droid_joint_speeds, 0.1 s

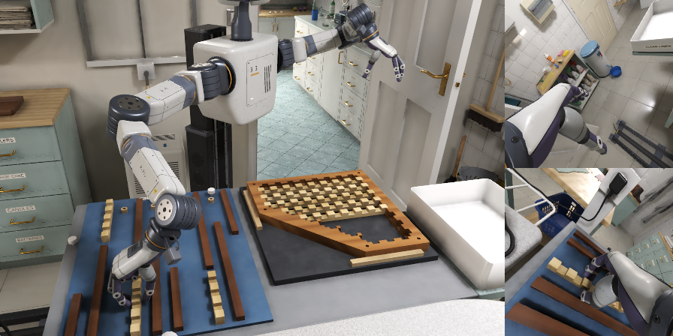R joints 97 84 -116 65 65 -89 117, 346 -775 32, 0 0 -100, -66 -75 0, 24, tips 15 27 124, 24 66 125, 6 66 125, -9 40 66, -21 39 59. L joints 103 71 -72 129 77 -100 70, 451 299 279, 1 0 -100, -96 -30 0, 96, tips 15 12 123, 21 -106 124, 4 -106 125, -13 -107 122, -28 -104 102. Torso joints 678. Base. Camera 921 -1163 700, -51 72 -48, 81 58 1

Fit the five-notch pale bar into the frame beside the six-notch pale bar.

[-0.02, 0.00, -0.01, -0.01, 0.01, 0.03, 0.00, 0.83, 0.000, 0.000, 0.000, 0.000, 0.000, 0.000, 0.000, 0.000, 0.000, 0.000, 0.000, 0.000, 0.000, 0.000, 0.000, 0.00, 0.00, 0.00, 0.00, 0.00, 0.00, 0.00, 0.00, 0.000, 0.000, 0.000, 0.000, 0.000, 0.000, 0.000, 0.000, 0.000, 0.000, 0.000, 0.000, 0.000, 0.000, 0.000, 0.000, 0.000, 0.000, 0.00]
